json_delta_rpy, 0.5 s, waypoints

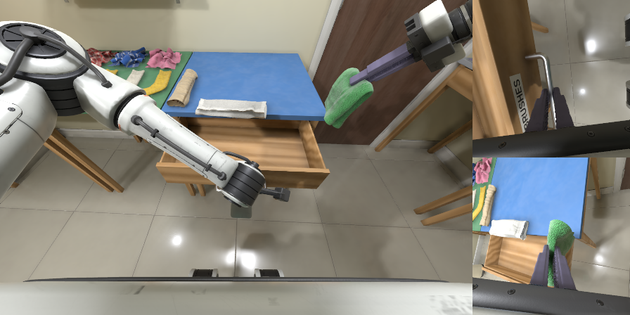R 591 -337 959, 36 48 -80, -4 -85 -53, 9. L 385 -15 701, 40 -2 -91, -91 3 -40, 12. Base. Head 0 52. Camera 146 0 1181, 62 0 -78, 0 -100 0

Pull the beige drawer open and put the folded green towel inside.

{"right": {"position": {"x": -0.5, "y": -0.1, "z": 0.9}, "rotation": {"roll": -0.1, "pitch": -0.1, "yaw": 0.0}, "grip": 0.04}, "left": {"position": {"x": -22.8, "y": 0.4, "z": -0.8}, "rotation": {"roll": 0.0, "pitch": 2.8, "yaw": -0.4}, "grip": 0.00}, "base": {"forward": 0.2, "left": 0.0, "turn_left": 0.0}, "head": {"pan": 0.1, "tilt": 0.0}}
